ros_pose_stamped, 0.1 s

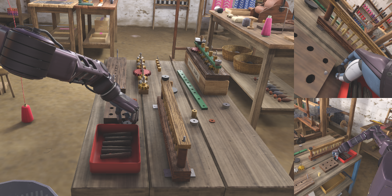R 478 -296 21, 1 0 -100, 94 -33 1, 13, tips 13 20 105, 13 54 106, 5 37 61, -8 34 54, -18 33 48. Base. Camera 218 -1013 482, 37 82 -43, 92 -39 5
pose: {position: {x: 0.4780, y: -0.2962, z: 0.0214}, orientation: {x: 0.817, y: 0.577, z: 0.005, w: 0.002}}
gripper: {position: 0.0127}
thumb: {thumb_x: 0.0127, thumb_y: 0.0200, thumb_z: 0.1046}
index: {index_x: 0.0130, index_y: 0.0539, index_z: 0.1056}
middle: {middle_x: 0.0055, middle_y: 0.0367, middle_z: 0.0610}
ring: {ring_x: -0.0084, ring_y: 0.0340, ring_z: 0.0538}
little: {little_x: -0.0180, little_y: 0.0328, little_z: 0.0484}
base: {forward: 0.0000, left: 0.0000, turn_left: 0.000}

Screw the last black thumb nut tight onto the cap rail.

pose: {position: {x: 0.4782, y: -0.2985, z: 0.0518}, orientation: {x: 0.817, y: 0.577, z: 0.005, w: 0.001}}
gripper: {position: 0.0000}
thumb: {thumb_x: 0.0137, thumb_y: 0.0360, thumb_z: 0.1006}
index: {index_x: 0.0150, index_y: 0.0399, index_z: 0.1006}
middle: {middle_x: 0.0055, middle_y: 0.0367, middle_z: 0.0580}
ring: {ring_x: -0.0084, ring_y: 0.0340, ring_z: 0.0519}
little: {little_x: -0.0170, little_y: 0.0338, little_z: 0.0464}
base: {forward: -0.0001, left: -0.0001, turn_left: 0.000}
